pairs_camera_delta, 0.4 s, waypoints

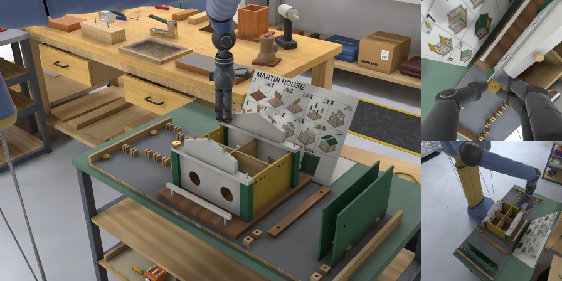R 50 -89 1750, 3 88 48, -13 48 -87, 15, tips 0 -18 176, 15 19 177, -15 20 178. Base. Camera 968, -3 -87 -49

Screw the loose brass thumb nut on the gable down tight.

position x=+2 y=-1 z=-2 rotation rx=+1.3 ry=+31.0 rz=+16.9 grip=-15 thumb thumb_x=+0 thumb_y=+9 thumb_z=-4 index index_x=+0 index_y=-8 index_z=-3 middle middle_x=+0 middle_y=-8 middle_z=-3 | base forward=+0 left=+0 turn_left=+0.0
